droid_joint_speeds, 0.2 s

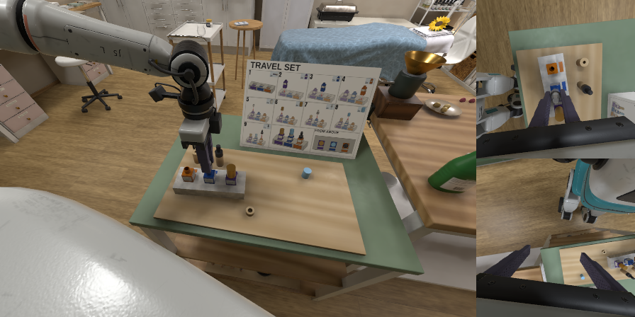R joints -8 136 44 118 -36 89 -130, 298 -224 348, 0 0 -100, 0 100 0, 128. L joints 124 54 -129 118 -77 73 166, 395 259 120, 0 1 -100, 94 35 0, 25. Torso joints 319. Base. Head 27 48. Camera 140 36 507, 60 30 -74, 45 -89 0

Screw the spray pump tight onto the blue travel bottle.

[0.01, 0.00, 0.01, -0.02, 0.01, 0.03, -0.01, 0.00, -0.23, 0.02, 0.08, 0.01, -0.18, -0.05, 0.21, 0.85, -0.009, 0.000, 0.000, 0.00, 0.00, 0.00]
